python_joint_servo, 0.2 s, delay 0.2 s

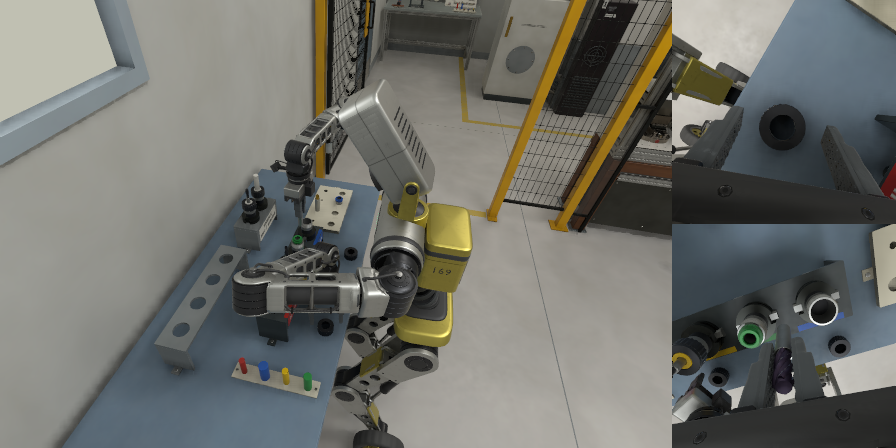R joints 117 35 -98 115 -66 88 -96, 357 -102 250, 0 0 -100, -12 -99 0, 15. L joints 95 20 -118 133 -90 85 39, 216 132 56, -11 36 -93, 96 29 0, 74. Torso joints 392. Base. Camera 84 749 980, 14 -74 -66, -98 -21 3
right.servo_j([2.048, 0.619, -1.712, 2.001, -1.158, 1.545, -1.673])
right.gripper.move(0.015)
left.servo_j([1.657, 0.345, -2.051, 2.329, -1.575, 1.481, 0.679])
left.gripper.move(0.074)
torso.move(0.392)
base.move(0.000, 0.000, 0.000)

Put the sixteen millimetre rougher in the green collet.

right.servo_j([2.020, 0.470, -1.693, 1.941, -1.165, 1.507, -1.685])
right.gripper.move(0.007)
left.servo_j([1.658, 0.339, -2.049, 2.328, -1.572, 1.484, 0.681])
